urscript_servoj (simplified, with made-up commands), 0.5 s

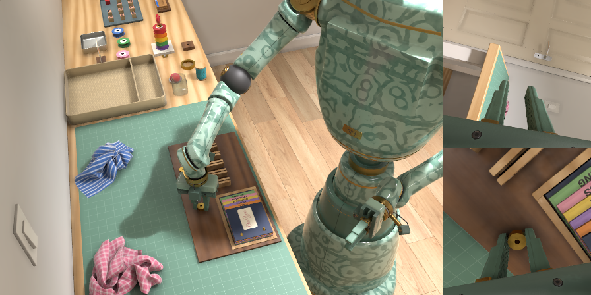R joints 41 25 -45 64 73 -99 -160, 502 -257 23, -1 1 -100, -55 83 1, 24. L joints -26 7 -23 97 -117 -35 46, 344 153 70, 99 1 -10, 10 0 99, 24. Torso joints 412. Base. Camera 1044 448 1125, -48 -53 -70, -70 71 -5
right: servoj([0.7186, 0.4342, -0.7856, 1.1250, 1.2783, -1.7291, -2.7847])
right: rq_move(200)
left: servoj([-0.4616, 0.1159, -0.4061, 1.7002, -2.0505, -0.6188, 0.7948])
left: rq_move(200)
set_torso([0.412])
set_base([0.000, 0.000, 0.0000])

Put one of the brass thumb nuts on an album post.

right: servoj([0.7524, 0.4011, -0.8265, 1.2946, 1.3653, -1.9194, -2.6358])
right: rq_move(220)
set_base([0.000, 0.000, 0.0001])
